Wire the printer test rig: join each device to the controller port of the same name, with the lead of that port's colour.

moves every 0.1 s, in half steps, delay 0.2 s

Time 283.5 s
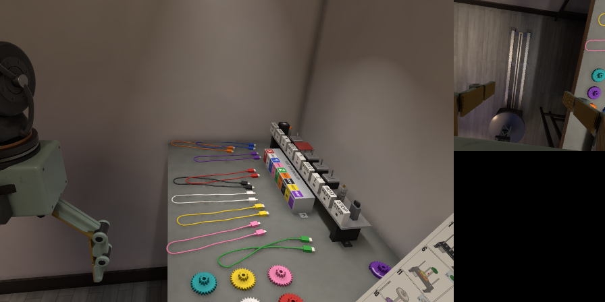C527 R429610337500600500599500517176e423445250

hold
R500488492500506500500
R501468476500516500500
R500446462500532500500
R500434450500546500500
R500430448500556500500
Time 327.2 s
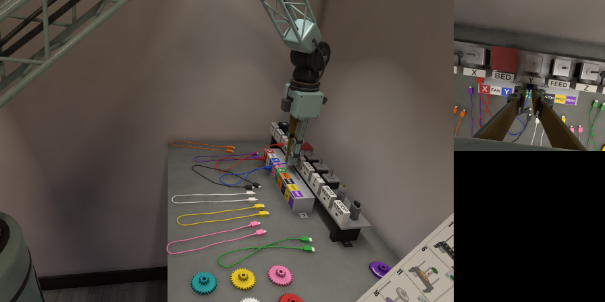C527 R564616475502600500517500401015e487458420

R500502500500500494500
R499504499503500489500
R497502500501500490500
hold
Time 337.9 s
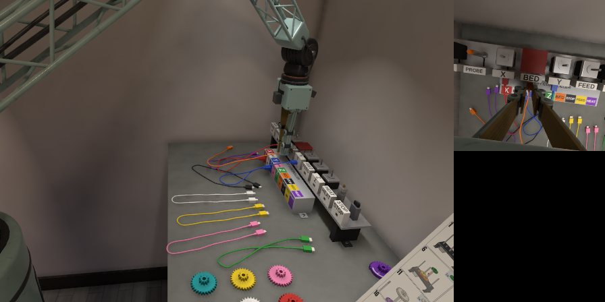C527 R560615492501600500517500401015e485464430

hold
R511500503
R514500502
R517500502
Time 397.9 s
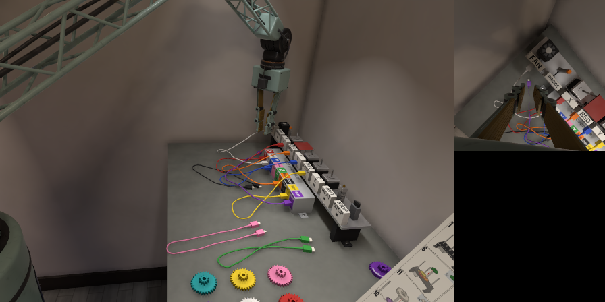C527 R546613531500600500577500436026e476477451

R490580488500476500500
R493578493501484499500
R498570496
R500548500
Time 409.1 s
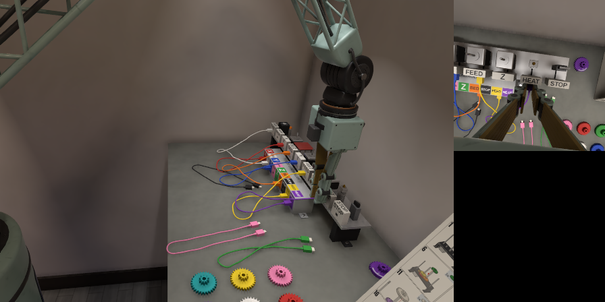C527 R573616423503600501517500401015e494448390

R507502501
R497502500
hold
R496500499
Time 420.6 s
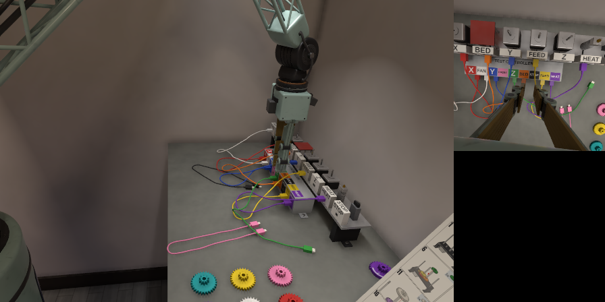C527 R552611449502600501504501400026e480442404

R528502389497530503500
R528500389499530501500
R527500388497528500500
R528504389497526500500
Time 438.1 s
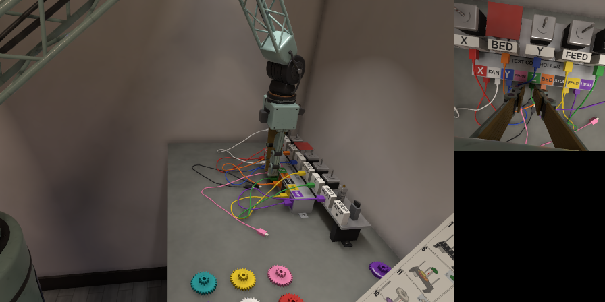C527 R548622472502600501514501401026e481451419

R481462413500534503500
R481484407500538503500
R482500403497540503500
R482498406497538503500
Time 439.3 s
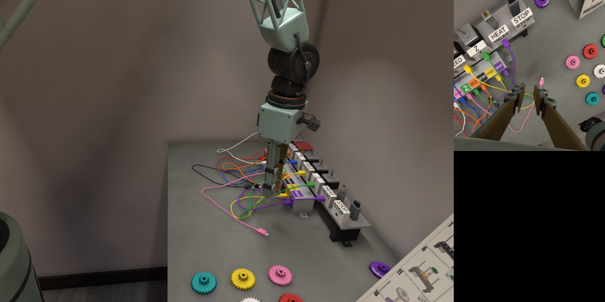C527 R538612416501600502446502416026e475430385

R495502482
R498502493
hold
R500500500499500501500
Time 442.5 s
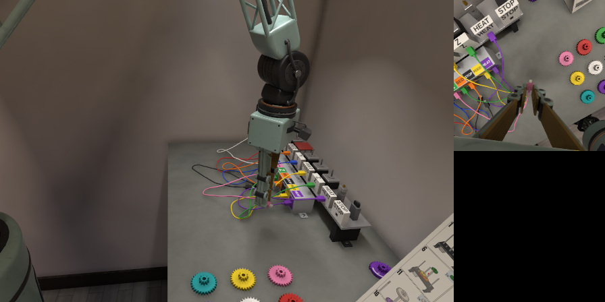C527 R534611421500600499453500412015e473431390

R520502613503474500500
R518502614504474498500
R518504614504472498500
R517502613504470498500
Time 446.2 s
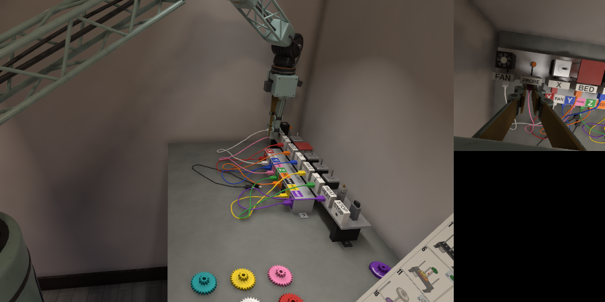C527 R556616527500600500517500401015e482482449

R496502499
hold
hold
R500500497499500501510
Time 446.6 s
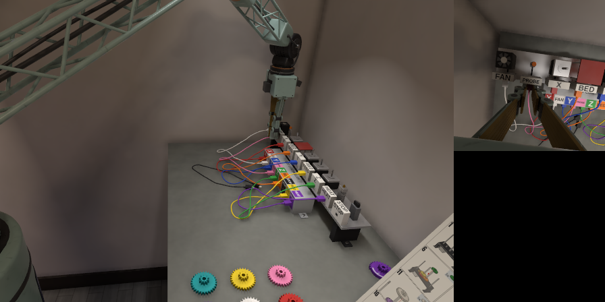C527 R555616527502600501517500401015e481480448

R501500499500500500508
hold
hold
hold
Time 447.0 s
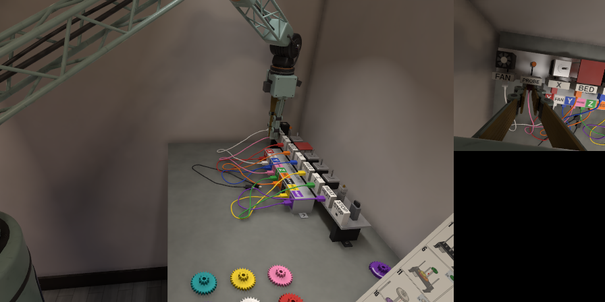C527 R555616527502600501517500401023e481480448

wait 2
R489482495
R471466487500502500497
R443464470500506500500
R420482457499510501500
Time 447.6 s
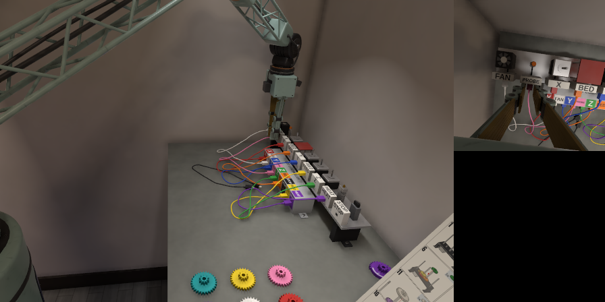C527 R554614526502600501517500401023e479476447

R408498448497520503500
R405500449497528503500
R408500448497532503500
R408500448499534504500
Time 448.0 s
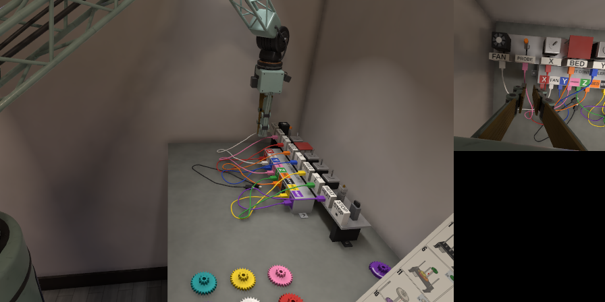C527 R538611517503600501506501400020e469460441

R410500450497536506500
R410502450497536506500
R410502450497536506500
R410502450497534506500
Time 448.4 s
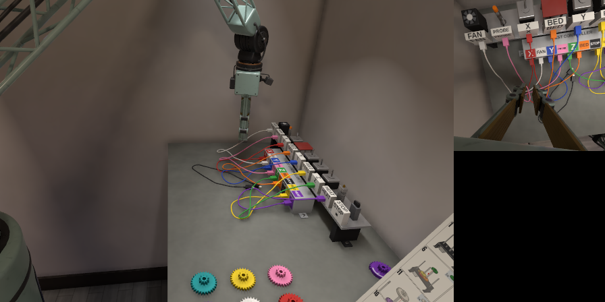C527 R519611507502600501481502402020e459448436

R417504454497528506500
R427506461497520503500
R448504470497512503500
R466504481
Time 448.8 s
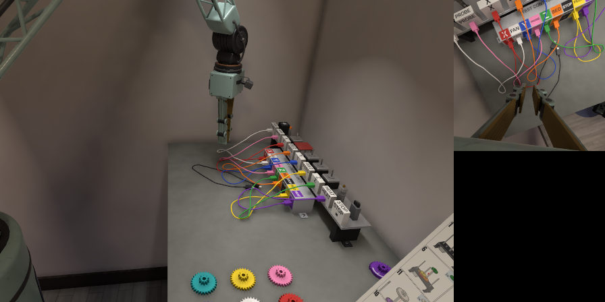C527 R502612497501600501460502408020e451439432

R483502492
R491502497
hold
hold
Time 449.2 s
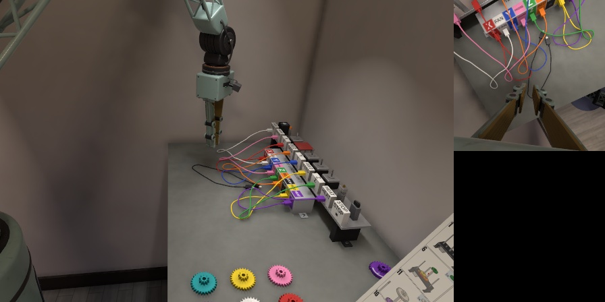C527 R495612493501600500457501410020e449438431

hold
hold
R497522503500494500493
R496548507500488500500
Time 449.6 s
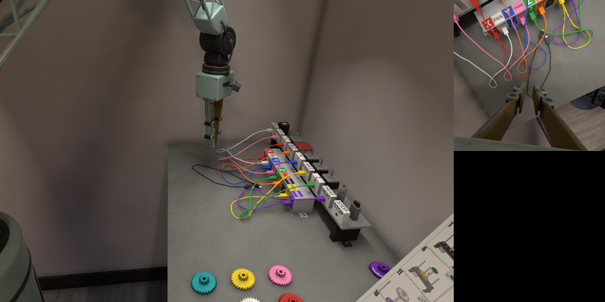C527 R495612493500600500457500410020e449438431

R495576509500484500500
R496586507500484500500
R496580504500488500500
R499570501
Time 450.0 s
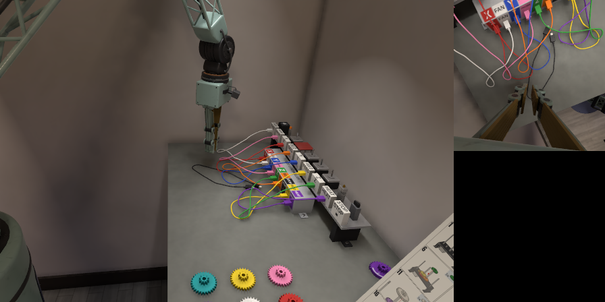C527 R494623494500600500465500406013e453446438

R499550499
R501532499
R500514500
R500504500
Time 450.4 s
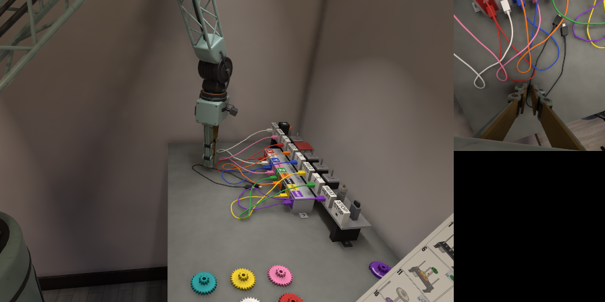C527 R494637495500600499469499405013e457453444

R500500500
R500500500500500500487
hold
hold
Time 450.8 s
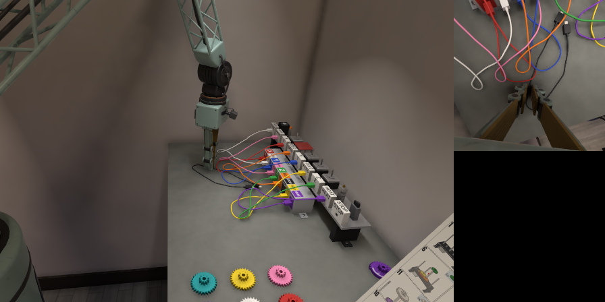C527 R494637495500600500469499405013e457453444

hold
hold
hold
hold
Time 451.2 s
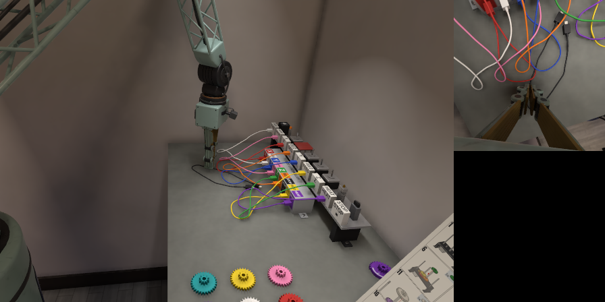C527 R494637495500600499469499405002e457453444

hold
R489490503
R473480508
R449480515
R433490519
R423496523500500500500
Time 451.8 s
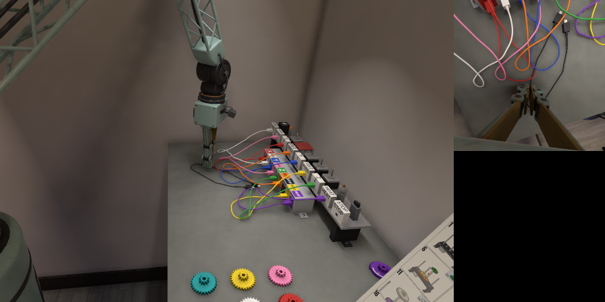C527 R490635496500600500469500405002e453450444

R421494522
R421494522500502503500
R421496522
R421496522500504503500
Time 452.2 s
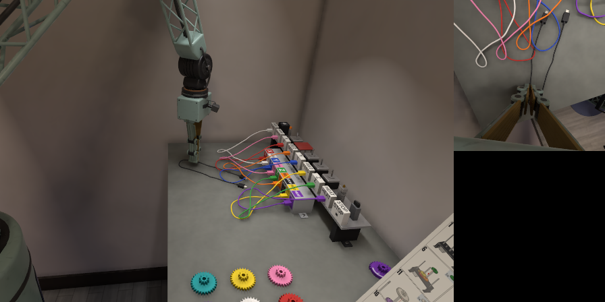C527 R475634500501600500468500405002e442448448

R421496522500506503500
R421496522500508503500
R421496522500508503500
R421496522500508503500
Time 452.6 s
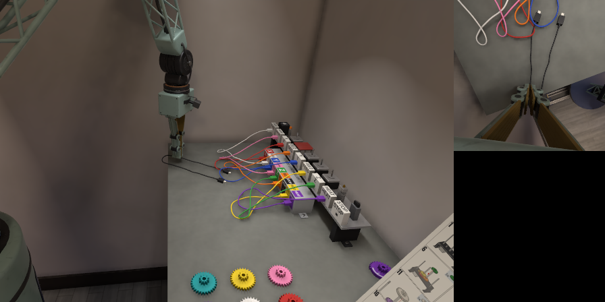C527 R458633505501600499465500406002e432446451

R421496525500508503500
R427498530500510503500
R439498535500510503500
R484504543503508503500
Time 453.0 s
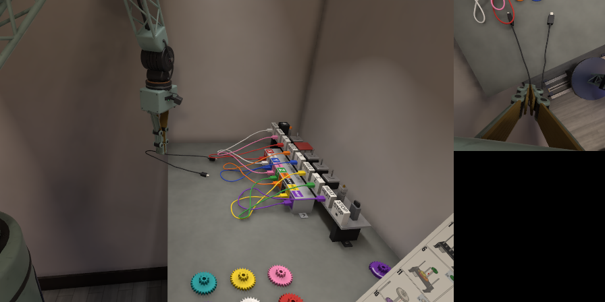C527 R440632510501600499458500409002e421445455

R531510549503506503500
R562516548502506504500
R566518541501506501500
R553518528
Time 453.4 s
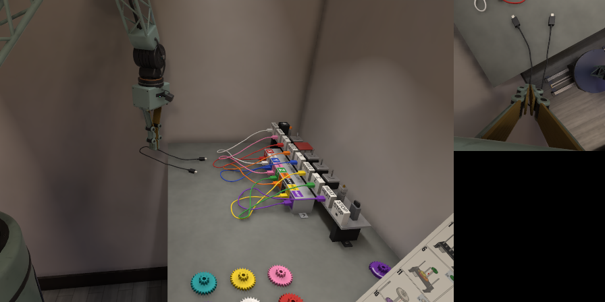C527 R441633518500600499454499411002e423450459

R536518518503500497515
R520512508
R509504503503500497500
hold
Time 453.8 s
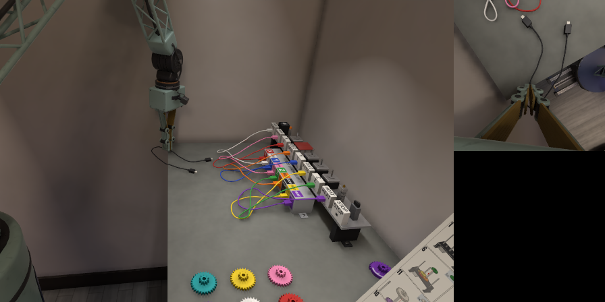C527 R451637524498600499453498412005e428455462

hold
R500502500
hold
hold
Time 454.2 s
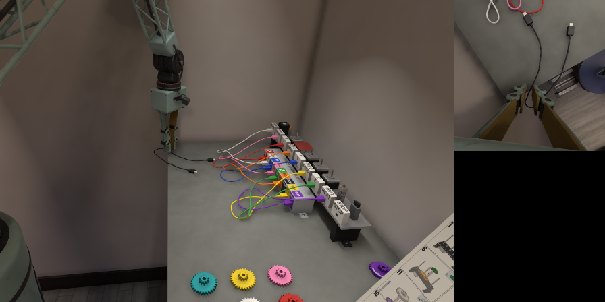C527 R451637524499600500452500412017e428455461

R500472500
R497440500500500500515
R497410500
R503402497
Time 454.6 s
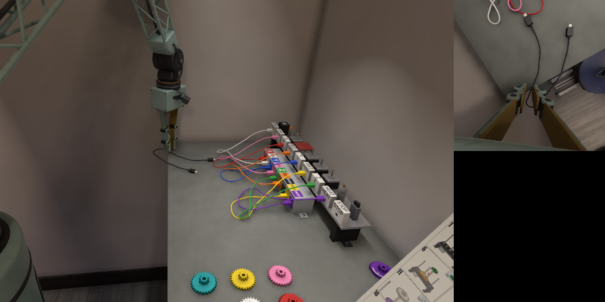C527 R451631524500600500452500412018e427451458

R522410480499502501500
R544426456
R565460438499504501500
R576484426
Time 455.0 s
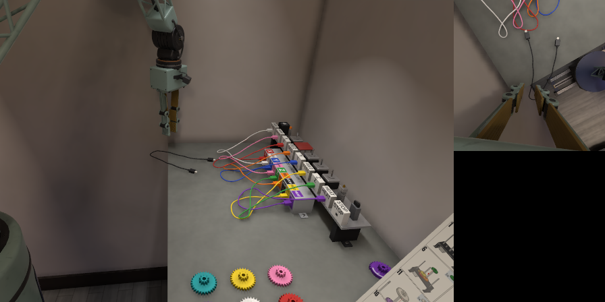C527 R455613520500600501452501412032e426440447

R582498423497504500500
R583500422499504499500
R580500422499504499500
R580502422497504497500
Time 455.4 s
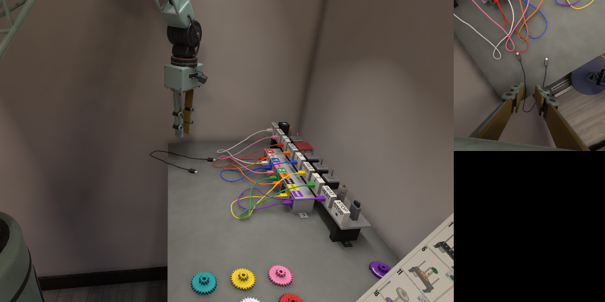C527 R473611503499600501449501414032e435436437

R580502424496504499500
R580502424
R575504430497502497500
R564506439
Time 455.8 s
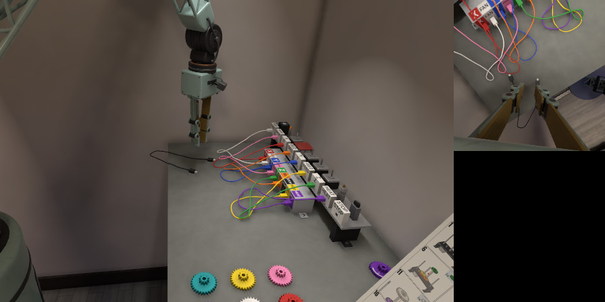C527 R490611487499600501447500415032e445434429

R544506456497502497500
R528504471
R514502486
R506502494
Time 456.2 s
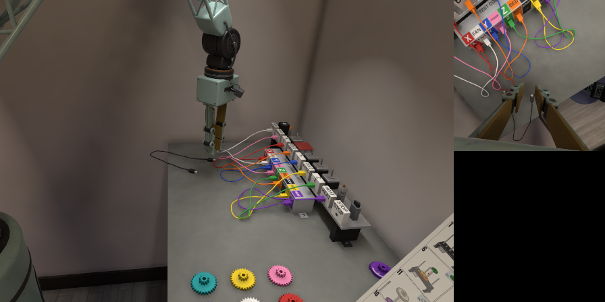C527 R498612479499600501446500416032e452434423

hold
R500500500
hold
hold
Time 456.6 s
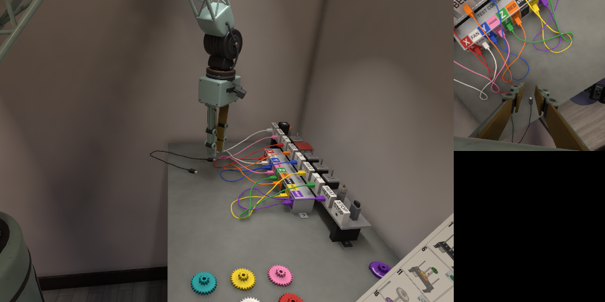C527 R499612478500600500446500416032e452434423

R479510508500496500494
R457522517500490500500
R431532526500482500500
R422540530501478499500
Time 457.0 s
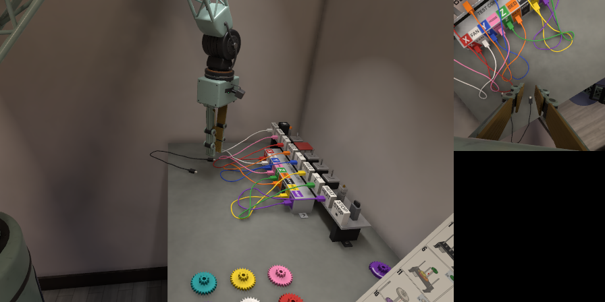C527 R494614479500600500449500414026e451435425

R417552529500482500500
R427564527501488501500
R455572515
R483568506501498501500
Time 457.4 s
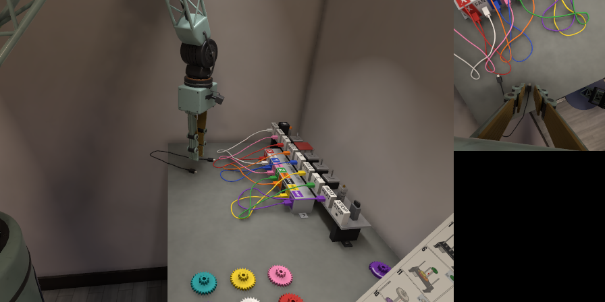C527 R479625485501600499460500408026e445439436

R500554500
R501534499
R501514499
hold
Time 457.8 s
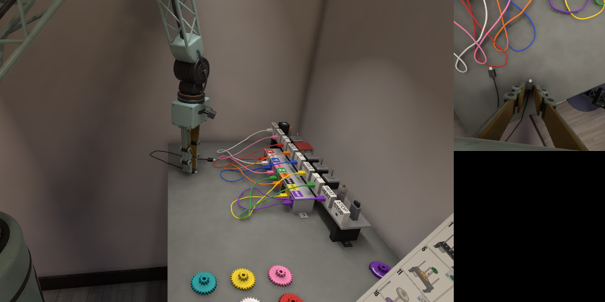C527 R476636486500600499461499408026e448446442

hold
R500500500500500500474
hold
hold
hold
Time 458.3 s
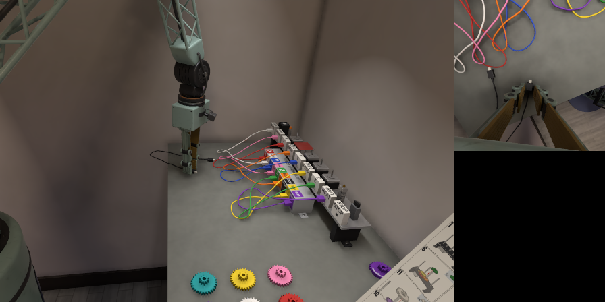C527 R477637486500600500461500408026e448446442

hold
hold
hold
hold
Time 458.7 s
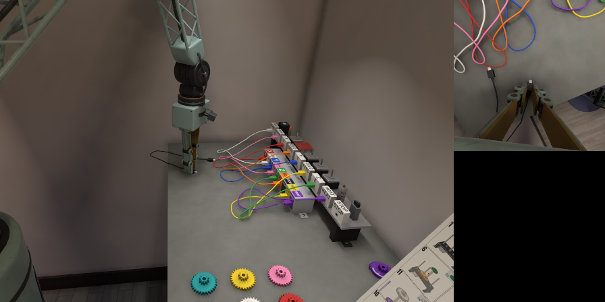C527 R477637486500600500461500408015e448446443

R500474500
R500444500
R501414499500494500500
R508408497500488500500
R531410488499482501500
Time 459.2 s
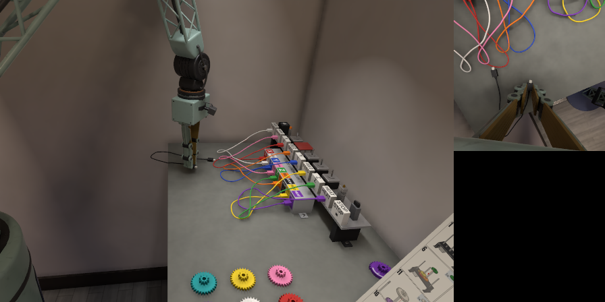C527 R477624486501600501464501407015e444440437

R557422477499480501500
R584454470499476501500
R598482464499474499500
R605500462499474499500
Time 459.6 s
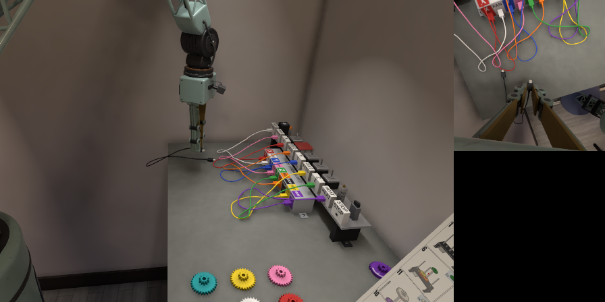C527 R489611481500600501479500402015e445432425

R607502461498474496500
R607502461498474496500
R605502459498474496500
R605500459498474496500
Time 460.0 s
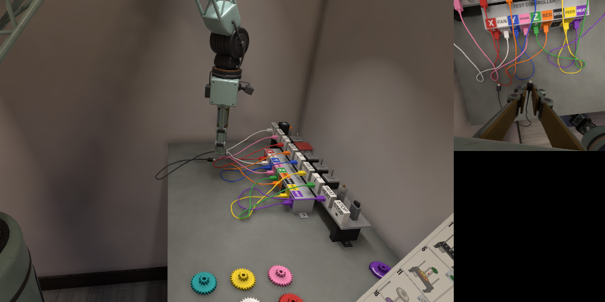C527 R508611474499600500495500400015e457435420

R607502461500476494500
R607502461500480494500
R604506461498484496500
R595522464498490496500
